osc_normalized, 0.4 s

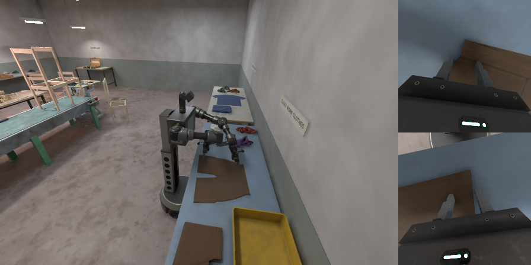R 269 47 22, -14 -2 -99, -16 99 0, 49. L 654 2 24, 38 6 -92, 17 -99 0, 50. Base. Camera 555 -1406 1180, -20 84 -50, 97 24 2

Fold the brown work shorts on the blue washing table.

[-0.003, 0.000, -0.023, 0.000, 0.000, 0.000, 0.10, 0.009, 0.001, -0.024, 0.000, 0.000, 0.000, 0.09, 0.000, 0.000, 0.000]
